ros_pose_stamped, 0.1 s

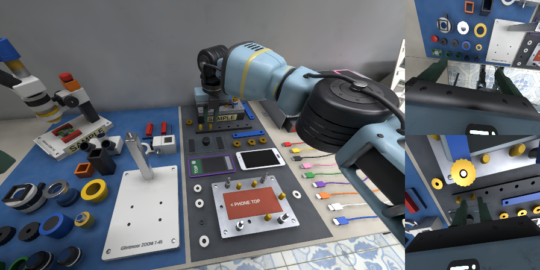R 665 -45 55, 1 1 -100, 11 -99 -1, 24. L 335 300 264, 1 1 -100, 0 -100 -1, 110. Base. Camera 222 -2 415, 71 -2 -71, -3 -100 0
right_pose: {position: {x: 0.6647, y: -0.0451, z: 0.0547}, orientation: {x: -0.998, y: -0.057, z: -0.003, w: 0.004}}
right_gripper: {position: 0.0243}
left_pose: {position: {x: 0.3346, y: 0.2997, z: 0.2645}, orientation: {x: -1.000, y: -0.001, z: -0.005, w: 0.004}}
left_gripper: {position: 0.1100}
base: {forward: 0.0000, left: 0.0000, turn_left: 0.000}

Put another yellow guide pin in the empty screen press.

right_pose: {position: {x: 0.6648, y: -0.0451, z: 0.0429}, orientation: {x: -0.999, y: -0.053, z: 0.002, w: 0.004}}
left_pose: {position: {x: 0.3345, y: 0.2999, z: 0.2643}, orientation: {x: -1.000, y: -0.001, z: -0.005, w: 0.004}}
